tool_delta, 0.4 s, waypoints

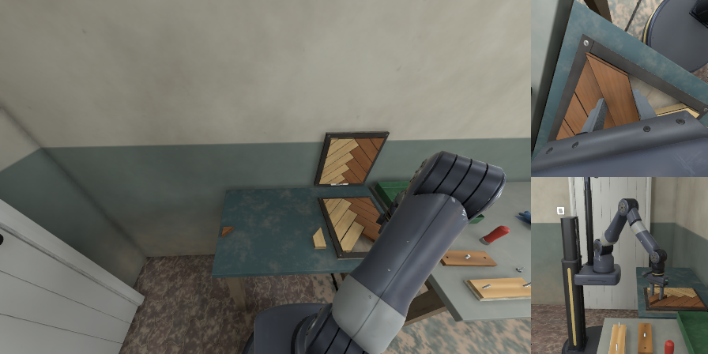R 481 680 391, 0 100 0, -68 0 -74, 49. Base. Camera 733, 0 66 75, 100 0 0

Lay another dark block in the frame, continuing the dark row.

R499500509503499500488 B500500500
